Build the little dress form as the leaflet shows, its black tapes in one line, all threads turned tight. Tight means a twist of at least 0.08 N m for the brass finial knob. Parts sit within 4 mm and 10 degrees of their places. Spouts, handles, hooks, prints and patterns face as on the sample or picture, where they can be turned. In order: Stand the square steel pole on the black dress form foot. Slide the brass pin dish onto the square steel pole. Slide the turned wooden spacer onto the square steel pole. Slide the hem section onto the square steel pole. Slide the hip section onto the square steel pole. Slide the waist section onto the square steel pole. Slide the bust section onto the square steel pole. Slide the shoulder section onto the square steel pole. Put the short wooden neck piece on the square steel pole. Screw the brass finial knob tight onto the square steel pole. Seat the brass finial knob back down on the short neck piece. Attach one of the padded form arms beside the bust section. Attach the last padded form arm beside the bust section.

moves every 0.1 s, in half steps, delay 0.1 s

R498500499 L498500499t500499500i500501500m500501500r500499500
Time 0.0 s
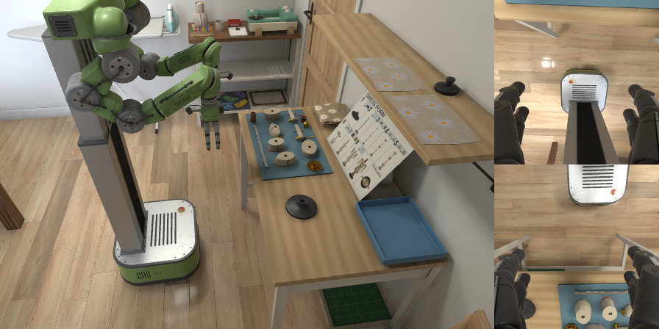C541 R466708529500600500485500599126t518426647i518574647m482574647r482426647e397673510 L464708591500600500516500401126t518574647i518426647m482426647r482574647e393672607

R510508501496498501500 L503502497508508496500t500494500i500506500m500506500r500494500
R530522503489496501500 L513506493518520489500t500488500i500512500m500512500r500488500
R557540505482492505500 L524514489535536482500t500489500i500512500m500512500r500488500
R584556507476486509500 L534522485550552474500t500491500i500511500m500511500r500489500
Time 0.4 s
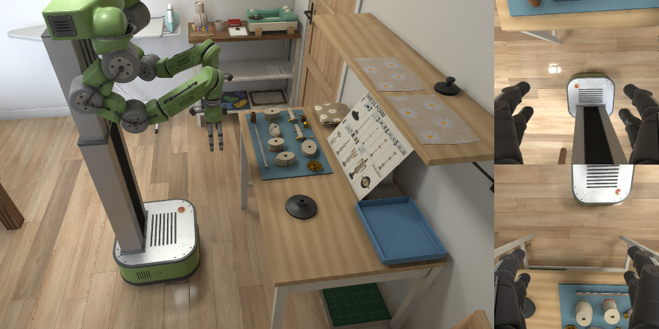C541 R470711529499600495482505598126t518426647i518574647m482574647r482426647e400674511 L466709591506599509506508401114t518565647i518435647m482435647r482565647e393673606

R602566503476484516500 L543526482561562467500t500494500i500511500m500511500r500489500
R611570493480482525500e634488540 L546530479564566462500t500495500i500511500m500511500r500489500
R602568463494482534500e635470524 L546532479567568460500t500495500i500511500m500511500r500489500e482532505
R581564429511484539500 L545532483568570463500t500493500i500511500m500511500r500489500
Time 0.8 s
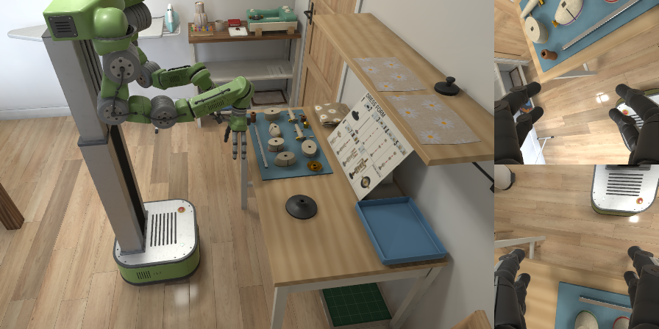C541 R491726528484596478469516594126t518426647i518574647m482574647r482426647e424674518 L476715588539583541472553420092t518557647i518448647m482448647r482552647e391681605

R549552396527486534500 L543530482568572463500t500492500i500511500m500511500r500489500
R516538375536486524500 L541532482570572463500t500492500i500511500m500511500r500488500
R486522364541488509500 L542528480568574463500t500491500i500512500m500512500r500488500
R465512365542488494500e491502455 L541526482568576465500t500491500i500512500m500512500r500488500e456536539
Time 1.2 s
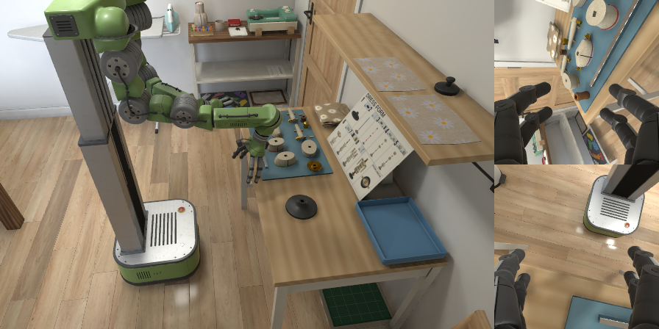C541 R500736507463593495458489590126t518426647i518574647m482574647r482426647e445669513 L488720584579545543463589475070t518548647i518461647m482461647r482539647e384688610

R451502369538488487500 L543526482568576471500t500491500i500512500m500512500r500488500
R443496375533488483500 L545526483570574478500t500490500i500512500m500512500r500488500
R438494378531488480500 L545526483569572486500t500488500i500506500m500506500r500494500
R435498379531490482500 L543526482571570495500t500488500i500505500m500505500r500495500
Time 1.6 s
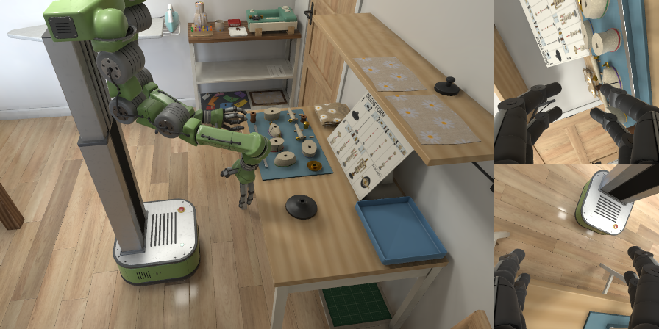C541 R489736480472594518449469580126t518426647i518574647m482574647r482426647e437669498 L498724578599514508484591537045t518536647i518474647m482474647r482525647e376693615

R433498380531492482500 L543524484571568499500t500491500i500502500m500502500r500498500
R428498383531494480500 L542518488573568502500t500492498i500514496m500514496r500486496
R420496389529494475500 L542514494574568504500t500497500i500501500m500501500r500499500
R412494393524496472500 L540510500576570505500t500493499i500508498m500508498r500493498
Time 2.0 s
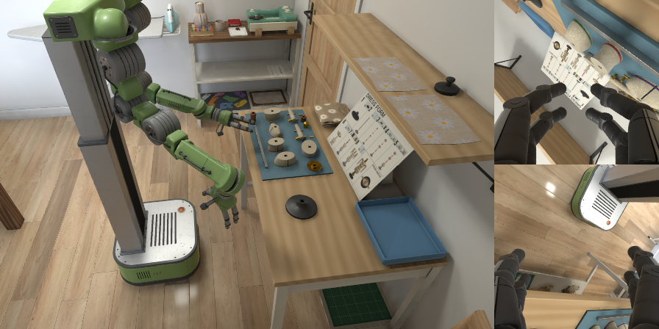C541 R475736455484591539440460569126t518426647i518574647m482574647r482426647e431667485 L507729572592520467515560579025t518524646i518482645m482482645r482517645e376695611

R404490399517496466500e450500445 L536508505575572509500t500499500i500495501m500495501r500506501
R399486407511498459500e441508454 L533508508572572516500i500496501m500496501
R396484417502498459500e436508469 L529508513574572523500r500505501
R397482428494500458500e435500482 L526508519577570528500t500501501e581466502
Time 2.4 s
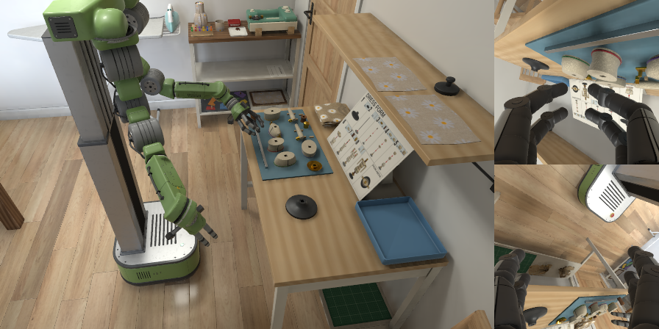C541 R456734435508586550429470563126t518426647i518574647m482574647r482426647e421666473 L515732572566551444555518581025t518522646i518480646m482480646r482520646e393692608

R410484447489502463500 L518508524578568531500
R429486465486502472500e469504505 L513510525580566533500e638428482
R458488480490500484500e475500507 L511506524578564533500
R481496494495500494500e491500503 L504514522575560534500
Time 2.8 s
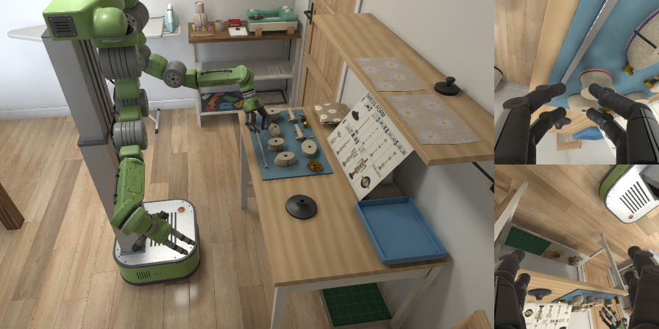C541 R440731424529586543425492565126t518426647i518574647m482574647r482426647e408666472 L517735577527588461587495549027t518522647i518478647m482478647r482522646e420681607

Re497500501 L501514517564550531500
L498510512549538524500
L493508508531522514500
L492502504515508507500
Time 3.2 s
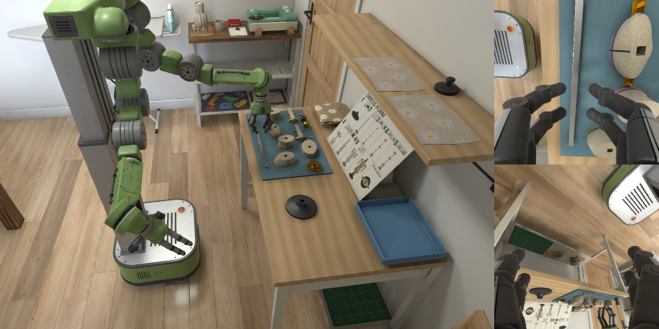C541 R439731423530586542425494565126t518426647i518574647m482574647r482426647e407666472 L518738582501600497599500516027t518522647i518478647m482478647r482522646e440669599

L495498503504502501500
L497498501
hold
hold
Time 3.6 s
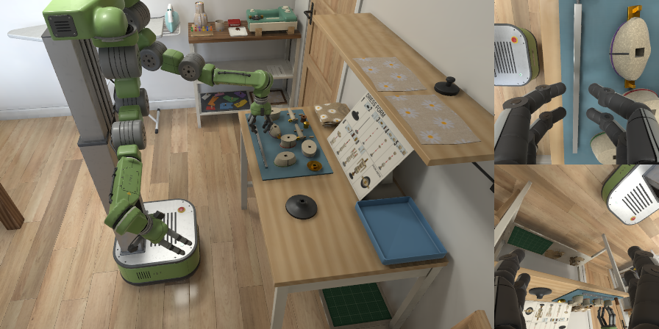C541 R439731424530586542425494565126t518426647i518574647m482574647r482426647e407666472 L517738582499600500599500514027t518522647i518478647m482478647r482522646e442668597

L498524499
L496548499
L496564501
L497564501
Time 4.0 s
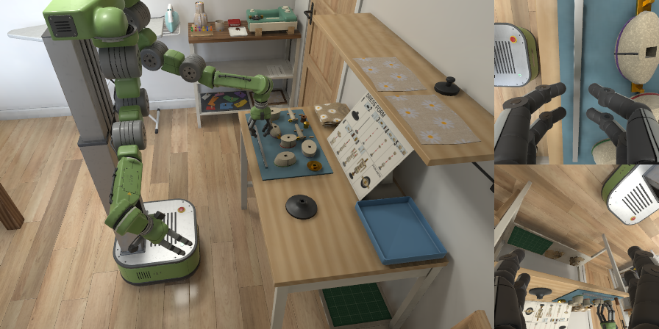C541 R439731423530586542425494565126t518426647i518574647m482574647r482426647e407666472 L517745582499600500599501514027t518522647i518478647m482478647r482522646e442669597

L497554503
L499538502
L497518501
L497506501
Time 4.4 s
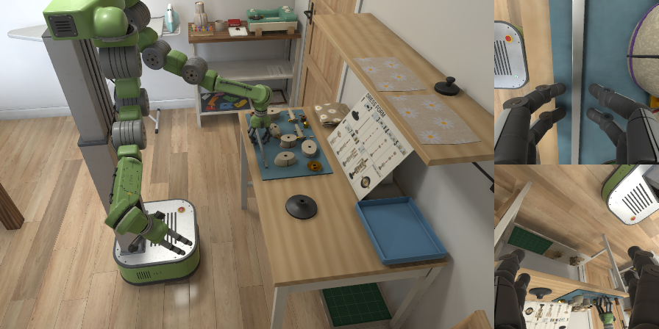C541 R439731424530586542425494565126t518426647i518574647m482574647r482426647e407666472 L517755582499600500599501514027t518522647i518478647m482478647r482522646e444672597

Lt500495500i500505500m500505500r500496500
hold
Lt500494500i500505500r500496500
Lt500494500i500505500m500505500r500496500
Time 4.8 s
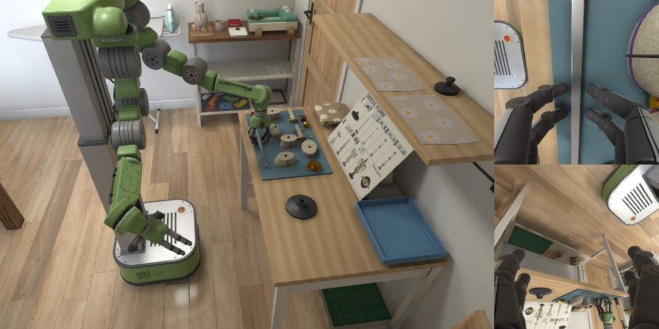C541 R439731424530586542425494565126t518426647i518574647m482574647r482426647e407666472 L517755582500600500599500514020t518518647i518482647m482481647r482519646e445672597

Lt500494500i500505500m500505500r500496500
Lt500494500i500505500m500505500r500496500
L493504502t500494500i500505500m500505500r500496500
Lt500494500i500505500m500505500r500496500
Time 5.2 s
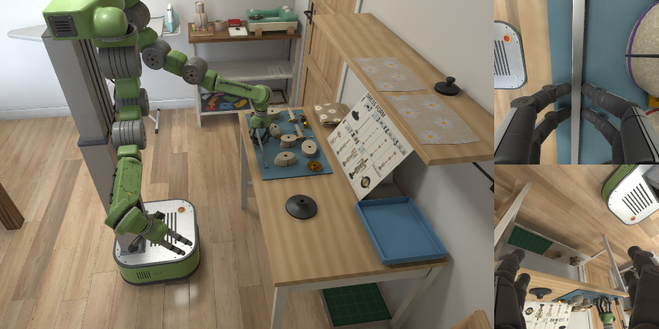C541 R439731424530586542425494565126t518426647i518574647m482574647r482426647e407666472 L517755582500600500599500514010t518513647i518486647m482486647r482514646e444672597

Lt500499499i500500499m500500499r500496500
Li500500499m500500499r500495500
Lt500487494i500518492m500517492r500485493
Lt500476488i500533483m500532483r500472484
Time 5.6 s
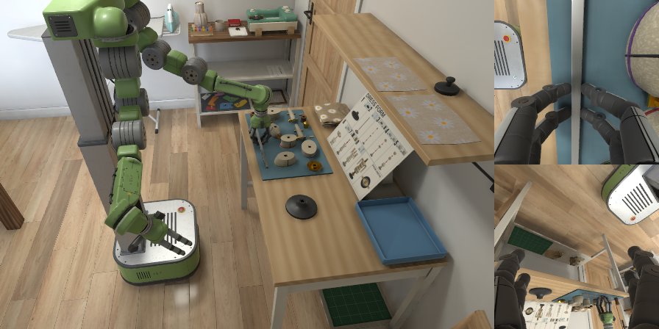C541 R439731424530586542425494565126t518426647i518574647m482574647r482426647e407666472 L518755582500600500599500514009t518512647i518486647m482486647r482512647e444672597

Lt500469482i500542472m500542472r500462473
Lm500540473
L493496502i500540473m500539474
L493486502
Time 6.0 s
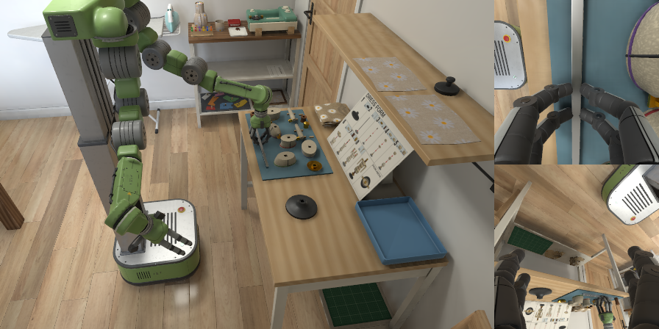C541 R439731424530586542425494565126t518426647i518574647m482574647r482426647e407666472 L517755582500600500599500514005t518510646i518489646m482489646r482510646e444672597

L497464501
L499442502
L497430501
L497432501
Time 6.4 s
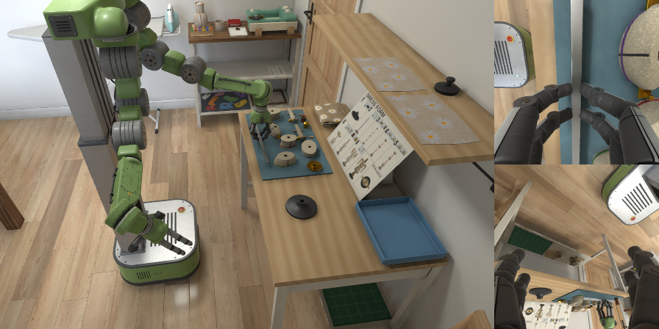C541 R439731424530586542425494565126t518426647i518574647m482574647r482426647e407666472 L517747582500600500599500514004t519510646i518489646m482489646r482510646e443671597

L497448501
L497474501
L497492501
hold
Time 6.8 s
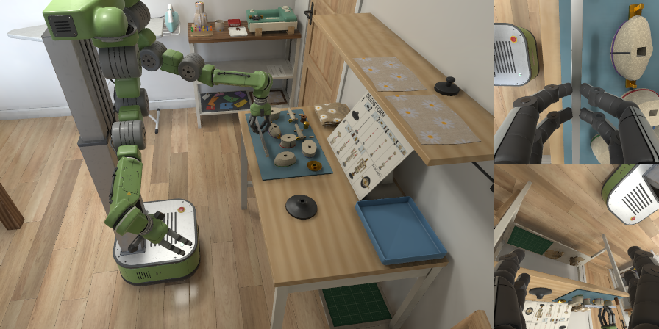C541 R439731424530586542425494565126t518426647i518574647m482574647r482426647e407666472 L517739582500600500599500514004t519510646i518489646m482489646r482510646e441668597

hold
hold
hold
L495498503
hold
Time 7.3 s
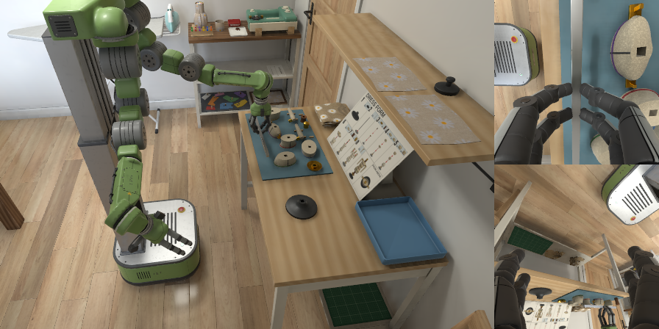C541 R439731424530586542425494565126t518426647i518574647m482574647r482426647e407666472 L517739582499600500599500514004t519510646i518489646m482489646r482510646e442668597

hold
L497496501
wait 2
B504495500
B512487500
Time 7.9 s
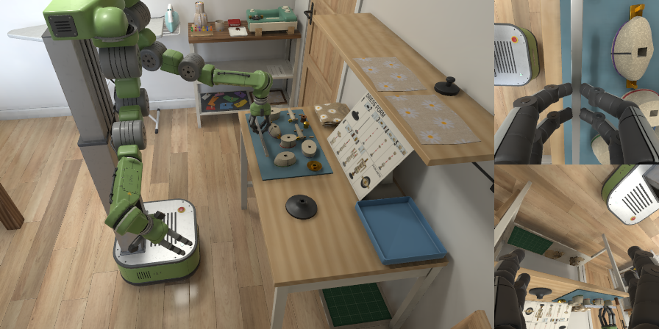C541 R439731424530586542425494565126t518426647i518574647m482574647r482426647e407666472 L517739582499600500599501514004t519510646i518489646m482489646r482510646e441668597

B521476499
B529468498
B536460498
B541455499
